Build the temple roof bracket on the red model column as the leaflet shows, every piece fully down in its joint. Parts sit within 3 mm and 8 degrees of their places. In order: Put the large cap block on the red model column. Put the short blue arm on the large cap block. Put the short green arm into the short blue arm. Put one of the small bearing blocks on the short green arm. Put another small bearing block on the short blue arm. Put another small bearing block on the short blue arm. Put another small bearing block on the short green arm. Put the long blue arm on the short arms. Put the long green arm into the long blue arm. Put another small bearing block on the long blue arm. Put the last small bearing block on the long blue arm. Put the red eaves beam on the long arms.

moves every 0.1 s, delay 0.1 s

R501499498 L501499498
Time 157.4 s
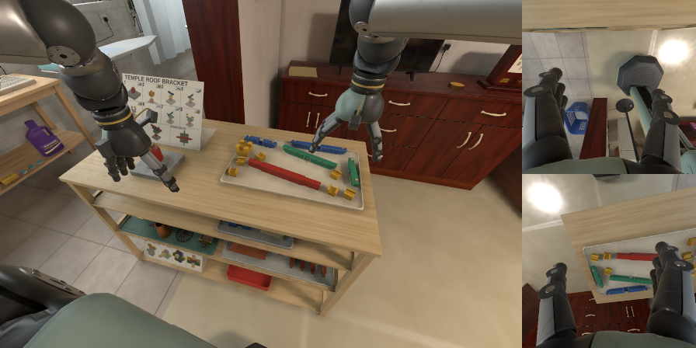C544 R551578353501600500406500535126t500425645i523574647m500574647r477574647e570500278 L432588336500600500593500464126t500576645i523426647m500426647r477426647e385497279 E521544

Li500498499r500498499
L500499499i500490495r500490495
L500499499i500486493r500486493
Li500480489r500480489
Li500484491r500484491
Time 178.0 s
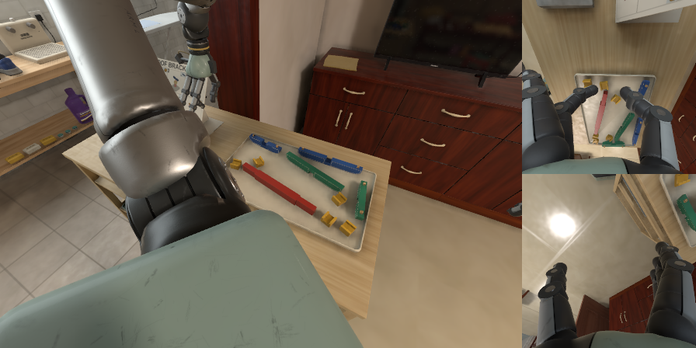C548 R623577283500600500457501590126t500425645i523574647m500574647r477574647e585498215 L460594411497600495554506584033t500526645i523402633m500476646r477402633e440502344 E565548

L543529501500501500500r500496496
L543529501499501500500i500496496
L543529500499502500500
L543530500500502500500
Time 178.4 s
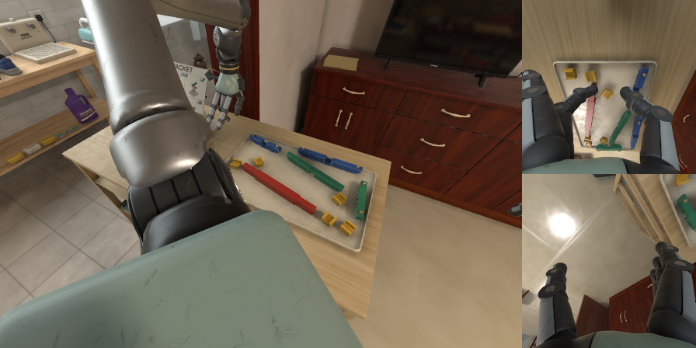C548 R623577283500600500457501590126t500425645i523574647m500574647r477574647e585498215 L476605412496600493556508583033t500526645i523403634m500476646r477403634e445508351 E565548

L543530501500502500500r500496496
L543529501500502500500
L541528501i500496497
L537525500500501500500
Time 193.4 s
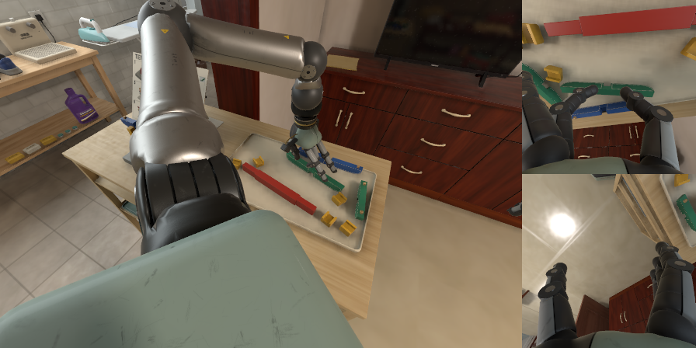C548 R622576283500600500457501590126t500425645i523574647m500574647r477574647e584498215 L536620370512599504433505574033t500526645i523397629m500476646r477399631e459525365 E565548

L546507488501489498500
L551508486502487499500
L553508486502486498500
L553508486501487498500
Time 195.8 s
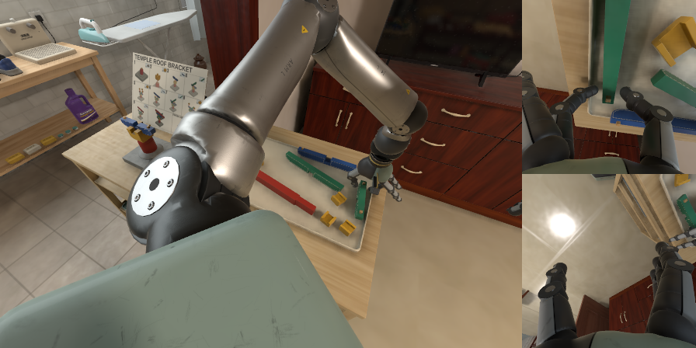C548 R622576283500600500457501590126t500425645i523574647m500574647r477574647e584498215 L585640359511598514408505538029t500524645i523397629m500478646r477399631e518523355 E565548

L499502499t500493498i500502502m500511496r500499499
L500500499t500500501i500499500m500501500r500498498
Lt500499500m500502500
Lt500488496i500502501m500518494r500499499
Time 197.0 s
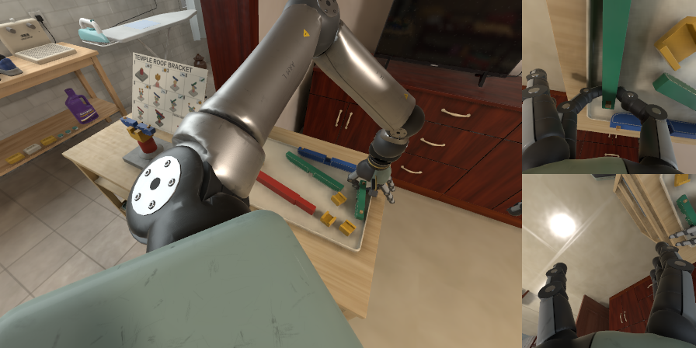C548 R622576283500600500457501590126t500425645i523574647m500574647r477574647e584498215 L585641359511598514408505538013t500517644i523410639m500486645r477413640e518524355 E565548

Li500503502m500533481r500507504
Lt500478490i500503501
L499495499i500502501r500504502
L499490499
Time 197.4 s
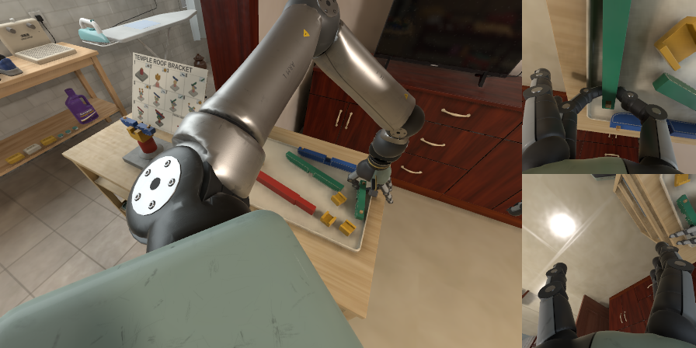C548 R622576283500600500457501590126t500425645i523574647m500574647r477574647e584498215 L585641359511598514408505538013t500517644i523415642m500486645r477420644e518523355 E565548

L499482498i500503502
L498475499
L493473501i500502501r500501500
L487476502
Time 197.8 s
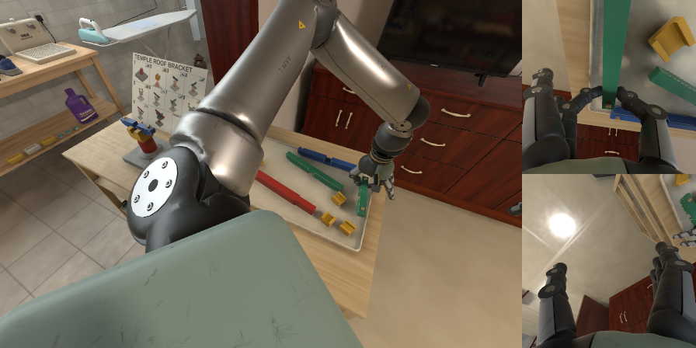C548 R622576283500600500457501590126t500425645i523574647m500574647r477574647e584498215 L585633359512598514408505538013t500517644i523417643m500486645r477421645e514518355 E565548

L476482506r500501500
L466487510i500501500
L457489513499501501500
L451488514i500502501
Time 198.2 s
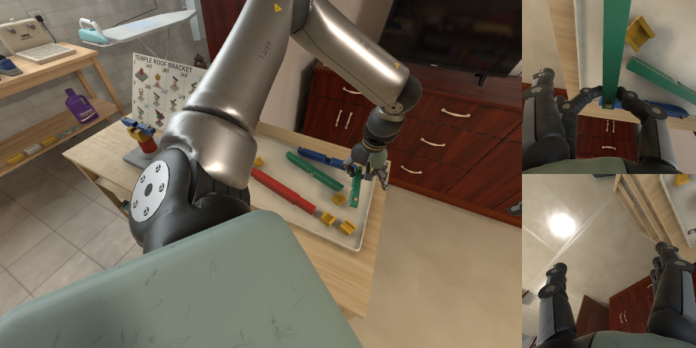C548 R622576283500600500457501590126t500425645i523574647m500574647r477574647e584498215 L573626363512598514408505538013t500517644i523418643m500486645r477422645e498515360 E565548

L449488514i500503501e446505513
L448488514
L448489515500501501500
L449489514i500502501
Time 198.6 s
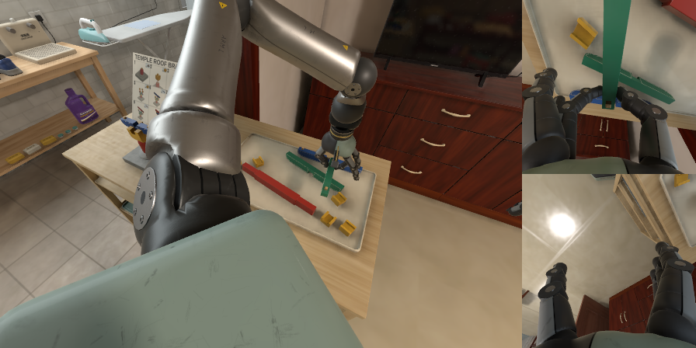C548 R622576283500600500457501590126t500425645i523574647m500574647r477574647e584498215 L551621369512598513408506540013t500517644i523421645m500486645r477422645e472519364 E565548

L454490512
L460491511e455537502
L465492510500500501500
L473494508e476533499
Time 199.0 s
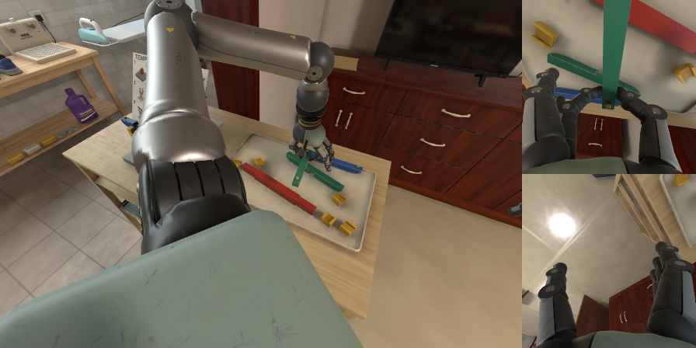C548 R622576283500600500457501590126t500425645i523574647m500574647r477574647e585498215 L533618375513598513409506541013t500517644i523423645m500486645r477422645e451537365 E565548

L480495505e485509496
L483495504501500501500e488492494
L482495503e488484492
L482495503500500501500e487476490
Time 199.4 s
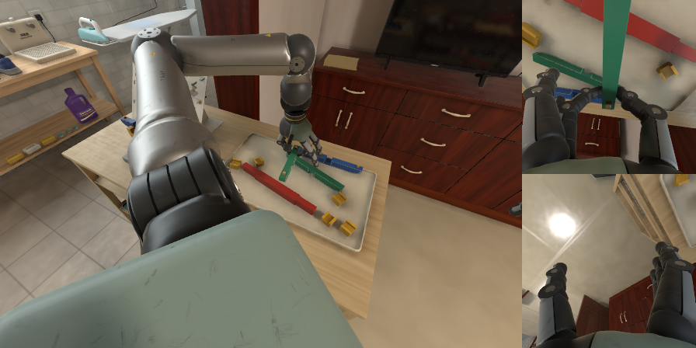C548 R622577283500600500457501590126t500425645i523574647m500574647r477574647e585498215 L525616377512598513409506541013t500517644i523423645m500486645r477422645e443536362 E565548

L482496504
L478495506
L465491510500501500500e477463475
L452488513
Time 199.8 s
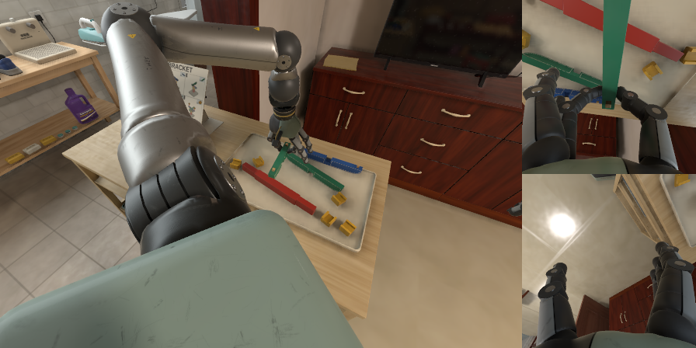C548 R622576283500600499457501590126t500425645i523574647m500574647r477574647e584498215 L516615380511599512409505542013t500517644i523423645m500486645r477422645e436523354 E565548

L448487513
L448488514500501500500
L448489515
L448489515499501500500e478492473
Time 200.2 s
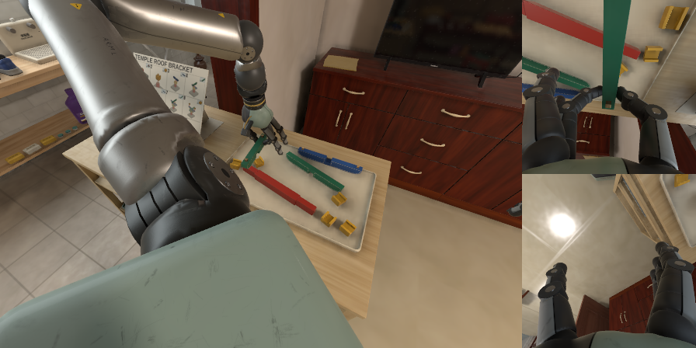C548 R623576283500600500457501590126t500425645i523574647m500574647r477574647e585498215 L494610387511599512410505543013t500517644i523423645m500486645r477422645e424512340 E565548

L448488514
L449488513
L448488514500501501500
L448488514
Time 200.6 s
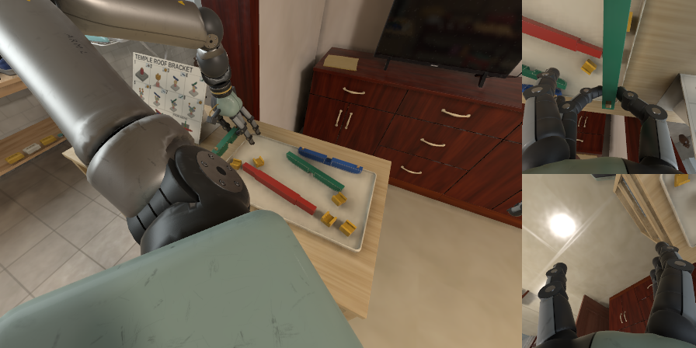C548 R623576283500600499457501590126t500425645i523574647m500574647r477574647e585498215 L471605394512599511410506544013t500517644i523423645m500486645r477422645e418508329 E565548

L449488514
L449488514
L449489514500501501500
L447488514
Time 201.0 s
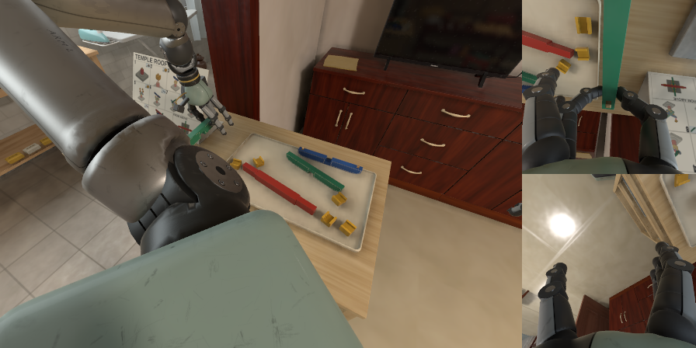C548 R623576283500600500457501590126t500425645i523574647m500574647r477574647e585498215 L449601401512599511411506545013t500517644i523423645m500486645r477422645e416505324 E565548

L449488514500501500500
L448488514
L449489514500501501500
L448491514
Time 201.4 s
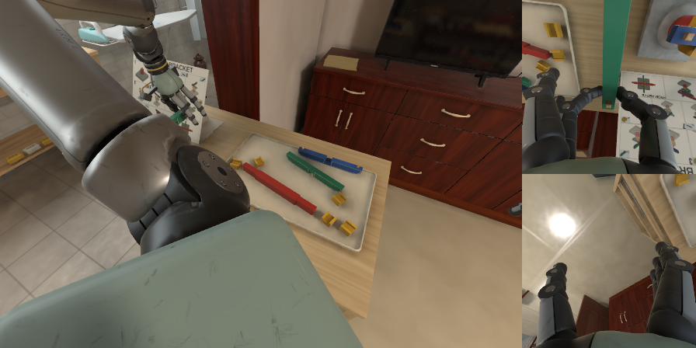C548 R623576283500600500457501590126t500425645i523574647m500574647r477574647e585498215 L429597407512599510412506546013t500517644i523423645m500486645r477422645e417504324 E565548

L450495513
L453498513501501501500
L458500511
L466502508
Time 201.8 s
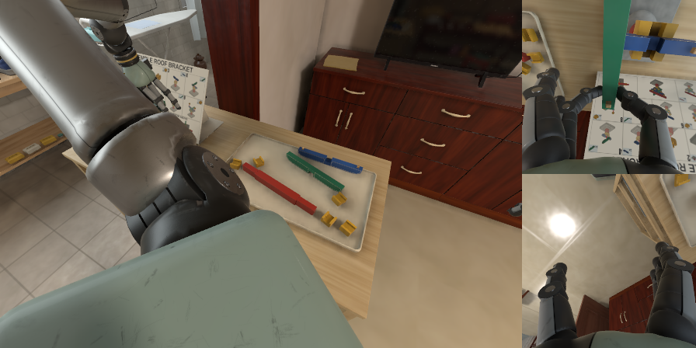C548 R623576283500600500457501590126t500425645i523574647m500574647r477574647e585498215 L405595414512599510412505548013t500517644i523423645m500486645r477422645e422508333 E565548

L474506506500500500500
L482509504
L490508502
L495505500500500501500
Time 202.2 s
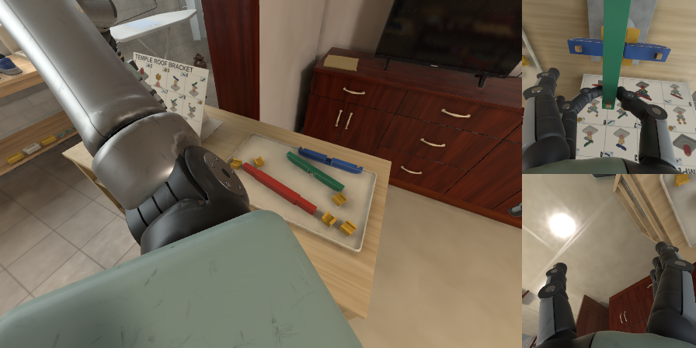C548 R623576283500600500457501590126t500425645i523574647m500574647r477574647e585498215 L395598417512599510412506548013t500517644i523423645m500486645r477422645e423513338 E565548

L498503499
L500502498
L500501498
hold
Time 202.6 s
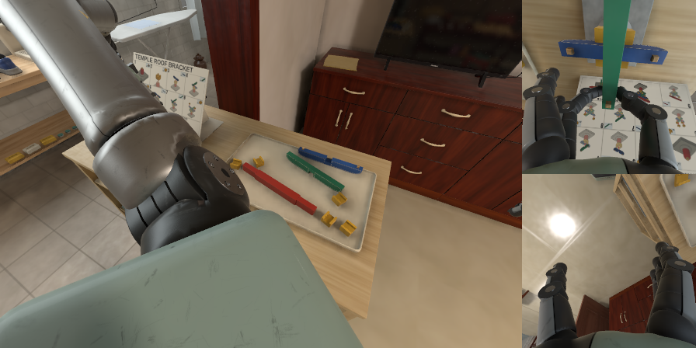C548 R623576283500600500457501590126t500425645i523574647m500574647r477574647e585498215 L395600418511599510412505548013t500517644i523423645m500486645r477422645e422514339 E565548

hold
hold
L500500499
L500502499501500499500
L500504499
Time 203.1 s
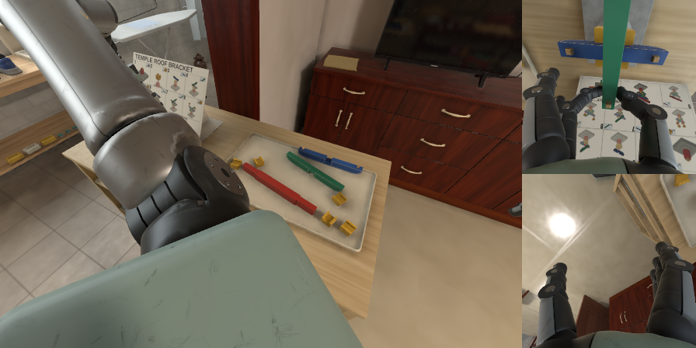C548 R623577283500600500457501590126t500425645i523574647m500574647r477574647e585498215 L395601418512599510412506548013t500517644i523423645m500486645r477422645e422514339 E565548

L500504499
L500504499
L500504499
L500504498
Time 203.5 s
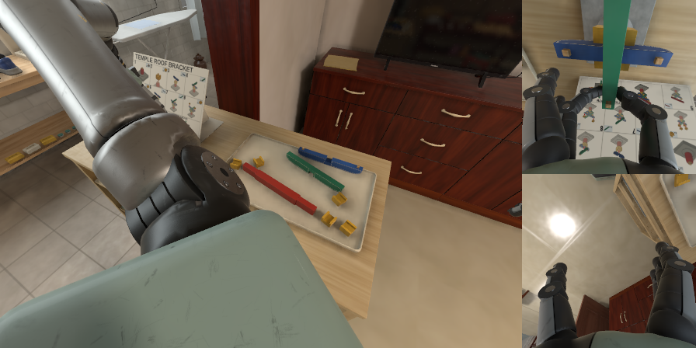C548 R623576283500600500457501590126t500425645i523574647m500574647r477574647e585498215 L395603418512599511412506548013t500517644i523423645m500486645r477422645e421515339 E565548

L499504498
L499503498
L499504499
L499504499
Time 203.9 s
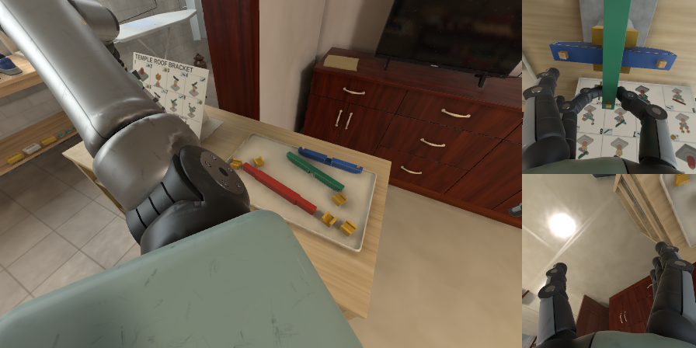C548 R623576283500600500457501590126t500425645i523574647m500574647r477574647e585498215 L395605418512599511412506548013t500517644i523423645m500486645r477422645e421517339 E565548

L500504498
L500504498
L499504498
L500504499
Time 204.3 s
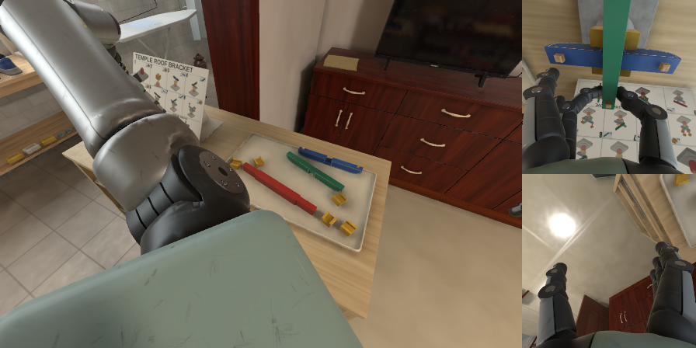C548 R623576283500600500457501590126t500425645i523574647m500574647r477574647e585498215 L395608418512599511412506548013t500517644i523423645m500486645r477422645e420518339 E565548

L500504499
L500505498
L499504498
L499502499
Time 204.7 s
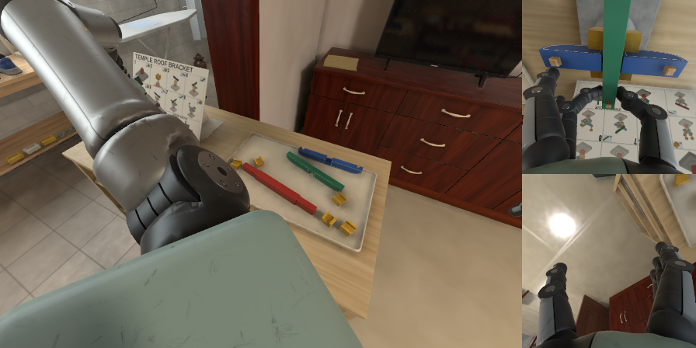C548 R623576283500600500457501590126t500425645i523574647m500574647r477574647e585498215 L395610418512599511412506548013t500517644i523423645m500486645r477422645e419519339 E565548

hold
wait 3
Lt500487495m500521490
Lt500498499m500504499
Lt500501500m500499500
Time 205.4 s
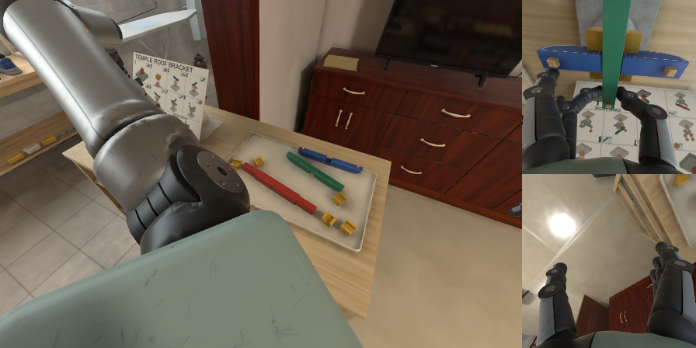C548 R623576283500600500457501590126t500425645i523574647m500574647r477574647e585498215 L395610418512599511412506548014t500518644i523423645m500486646r477422645e419519339 E565548

hold
Lt500501500
Lm500500499
L500499498t500504500m500497500
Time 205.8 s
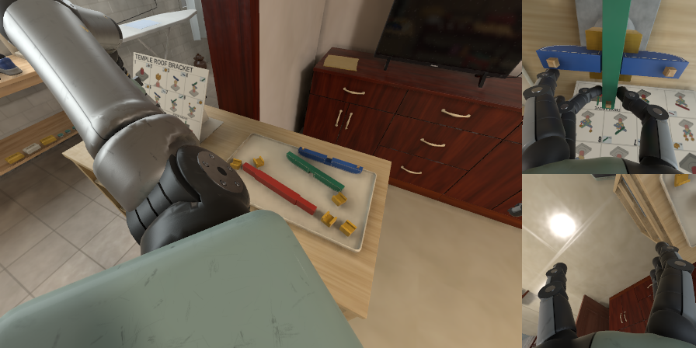C548 R623576283500600500457501590126t500425645i523574647m500574647r477574647e585498215 L394610418512599511412506548018t500519644i523423645m500484646r477422645e420519339 E565548

Lt500507500i500489494m500493500r500489494
Li500484491m500492501r500486492
Lt500504501i500483490m500495501r500486492
Lt500501501i500485490r500488492
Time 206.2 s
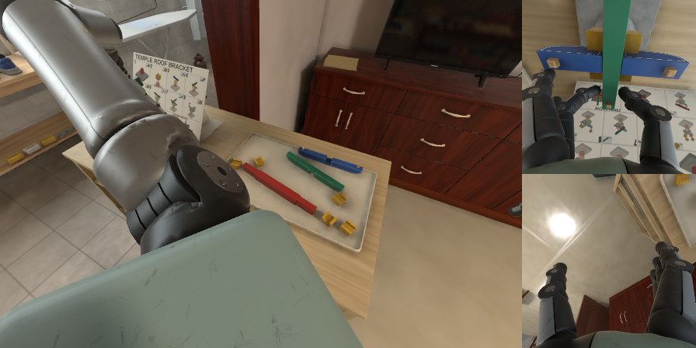C548 R623576283500600500457501590126t500425645i523574647m500574647r477574647e585498215 L395610418512599511412506548030t500525644i523412640m500478646r477413640e419519339 E565548

Li500489492r500490493
Li500493494r500492494
Lr500494496
L500498499i500498498r500495496
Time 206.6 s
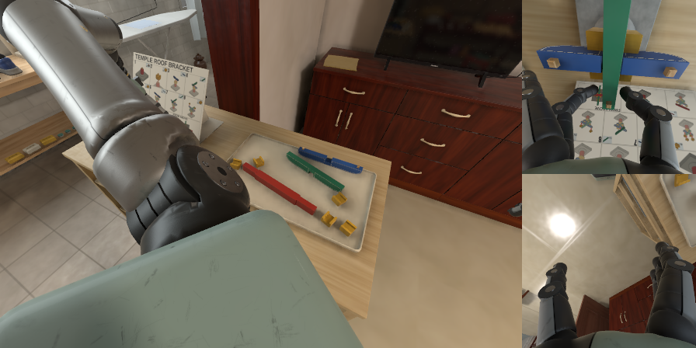C548 R623576283500600500457501590126t500425645i523574647m500574647r477574647e585498215 L395610418512599511412506548032t500526645i523399631m500476647r477402633e419519339 E565548

L500494499i500496496
L500488498i500496496
L499480498r500498498
L500475498i500496496
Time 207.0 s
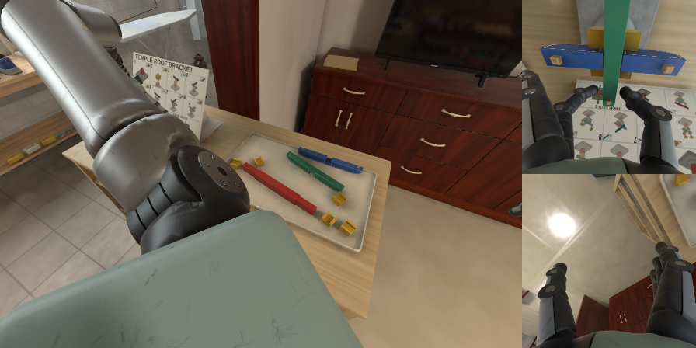C548 R623576283500600499457501590126t500425645i523574647m500574647r477574647e585498215 L395607418512599511412506548031t500525645i523401632m500476647r477400631e421517339 E565548

L500474498i500496496
L500478499
L500485499
L500491499
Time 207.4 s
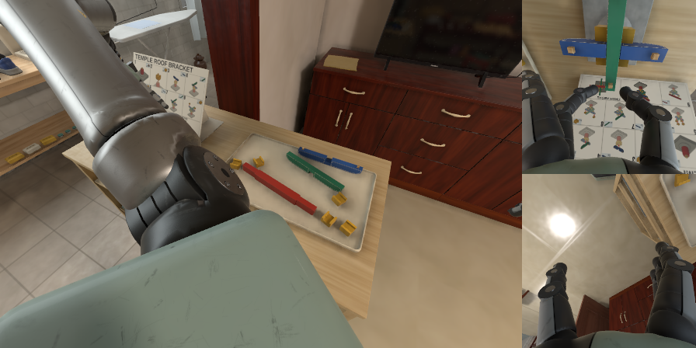C548 R623577283500600500457501590126t500425645i523574647m500574647r477574647e585498215 L395597418512599511412505548031t500525645i523401632m500476647r477399631e423512338 E565548

hold
hold
hold
B498502500
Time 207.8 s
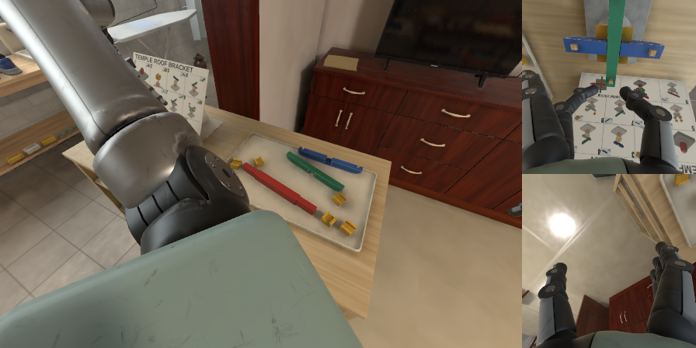C548 R623576283500600499457501590126t500425645i523574647m500574647r477574647e585498215 L395596418512599511412506548031t500525645i523401632m500476647r477399631e423512338 E565548

B491507499
B484514498
B483515498
B489510500
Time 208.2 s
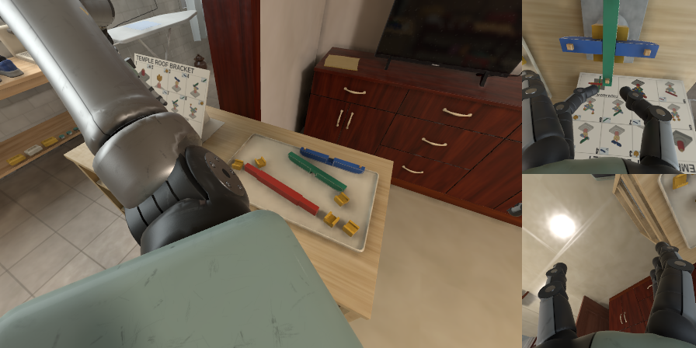C548 R622577283500600500457500590126t500425645i523574647m500574647r477574647e583498216 L394596418512599511412505548031t500525645i523401632m500476647r477399631e421512340 E565548

hold
hold
hold
hold
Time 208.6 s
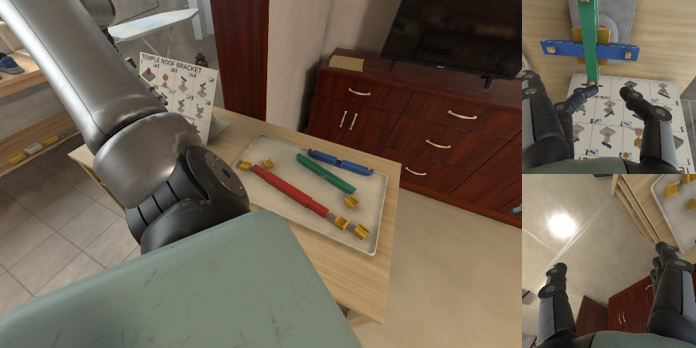C548 R623577282500600500457501590126t500425645i523574647m500574647r477574647e586498215 L395596418512599511412506548031t500525645i523401632m500476647r477399631e423512338 E565548

hold
hold
L498500499
hold
